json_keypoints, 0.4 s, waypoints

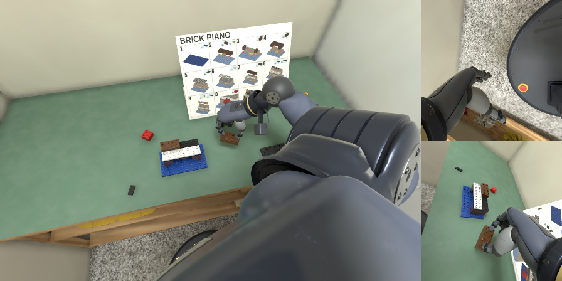R 321 -335 906, -2 0 -100, 87 49 -1, 24, tips 15 16 125, 15 64 126, 7 46 62, -10 42 56, -22 42 51. L 32 271 460, -72 -21 -66, -53 -44 72, 96, tips 15 12 123, 21 -106 124, 4 -106 125, -13 -107 122, -28 -104 102. Base. Head -43 58. Camera 100 -48 1436, 39 -36 -85, -69 -73 0
{"right": {"points": [323.5, -335.2, 1026.0, 302.2, -345.8, 906.3, 340.7, -323.8, 905.7], "thumb": [15.0, 15.6, 124.9], "index": [14.9, 64.3, 125.8], "middle": [6.8, 45.6, 62.5], "ring": [-10.0, 42.4, 56.0], "little": [-21.9, 41.5, 50.5]}, "left": {"points": [118.7, 295.8, 539.3, 1.2, 245.3, 501.9, 62.9, 296.9, 418.3], "thumb": [15.1, 12.0, 123.1], "index": [21.1, -105.7, 124.2], "middle": [4.0, -106.2, 125.3], "ring": [-12.5, -106.9, 121.5], "little": [-28.1, -104.4, 102.2]}, "base": [0.0, 0.0, 0.000], "head": [-0.758, 1.012]}

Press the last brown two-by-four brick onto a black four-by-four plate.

{"right": {"points": [389.5, -265.8, 1034.3, 377.6, -276.5, 914.5, 396.2, -253.9, 914.2], "thumb": [15.8, 31.2, 122.7], "index": [16.7, 50.4, 121.4], "middle": [6.7, 45.6, 62.4], "ring": [-10.4, 41.8, 56.7], "little": [-21.5, 41.6, 50.4]}, "left": {"points": [118.7, 295.8, 539.2, 1.1, 245.3, 501.8, 62.8, 296.9, 418.2]}}
